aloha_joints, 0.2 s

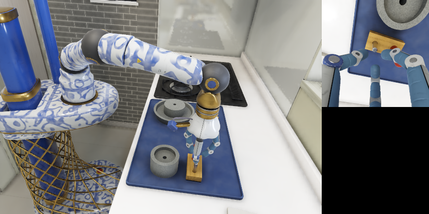R joints -111 -61 -126 55 -46 82 -87, 470 -447 959, 0 0 -100, 50 87 0, 26, tips 0 -23 147, 18 10 146, -18 10 146. Torso joints 528. Base. Camera 259 -889 1429, 16 82 -55, 99 -16 5
[-1.934, -1.068, -2.203, 0.952, -0.796, 1.432, -1.527, 0.19, 0.000, -0.023, 0.147, 0.018, 0.010, 0.146, -0.018, 0.010, 0.146, 0.528, 0.000, 0.000, 0.000]

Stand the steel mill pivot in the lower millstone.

[-1.929, -1.088, -2.207, 0.970, -0.809, 1.402, -1.519, 0.21, 0.000, -0.023, 0.147, 0.020, 0.011, 0.147, -0.020, 0.012, 0.147, 0.528, 0.000, 0.000, 0.000]
